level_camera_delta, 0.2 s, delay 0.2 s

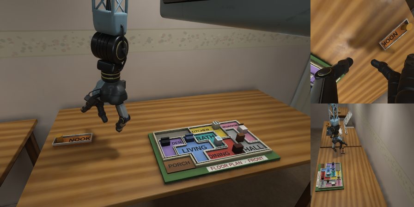R -160 373 558, -10 99 7, -81 -12 57, 51, tips 0 -39 176, 30 123 159, 0 36 178, -30 125 157. Camera 491, 1 47 88, 100 -1 0

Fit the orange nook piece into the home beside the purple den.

R460500503500480498500t500500500i500502498m500500500r500500500
